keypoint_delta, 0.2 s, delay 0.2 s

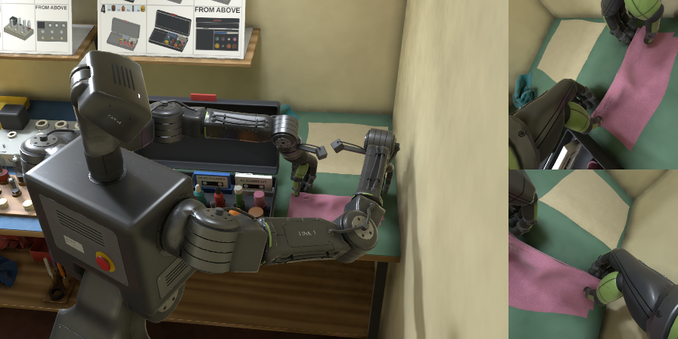R 260 1100 1223, -6 97 -24, 22 25 94, 30, tips 15 24 124, 21 69 125, 4 69 125, -12 70 122, -28 71 109. L 83 1099 1256, -16 96 -21, -60 -27 -76, 24, tips 15 -28 125, 21 -67 126, 4 -66 125, -13 -67 121, -28 -68 110. Base. Camera 1953, -2 63 77, 100 4 0

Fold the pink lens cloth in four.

R496480483506509522504499516t500505500i500497500m500498500r500493500l500494500 L490480479513509522510499515t500499500i500501500m500501500r500502500l501501500 B500500500
